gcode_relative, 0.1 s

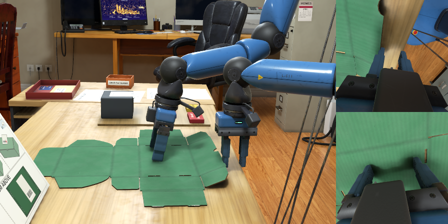R 505 -32 17, 19 1 -98, 4 -100 0, 90. L 315 83 29, -1 0 -100, -100 -3 1, 33. Base. Camera 543 1072 421, -6 -96 -26, -100 5 2

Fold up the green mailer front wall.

T1 G91 G1 X0.0 Y0.0 Z0.0 A0.0 B0.0 C0.0 S90.1
T2 G91 G1 X5.3 Y0.2 Z6.3 A0.0 B0.0 C0.0 S34.1
